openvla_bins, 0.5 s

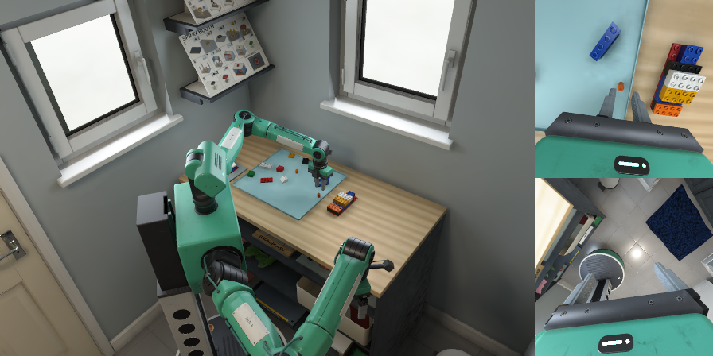R 264 366 1283, 8 78 62, 20 60 -78, 110. L 253 38 2020, 8 78 62, 72 38 -58, 29. Base. Camera 1374, -8 -78 -62

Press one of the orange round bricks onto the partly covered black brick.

128 128 128 128 128 128 255 125 128 130 128 128 128 67 128 128 128
